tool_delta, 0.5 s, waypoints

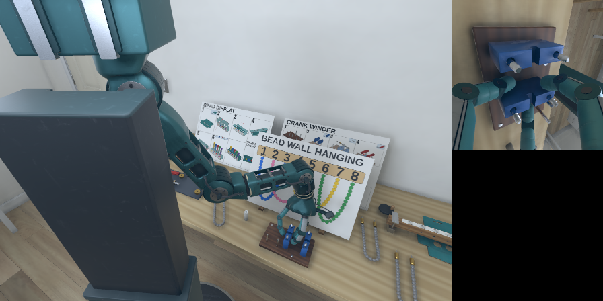R 207 692 494, -29 87 -39, -78 -45 -43, 39, tips 0 -28 153, 25 14 153, -24 14 152. Base. Camera 738, -2 56 83, 100 3 0

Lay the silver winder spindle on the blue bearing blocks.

R509493338529534459499t500500500i499499500m500500500 B500500500
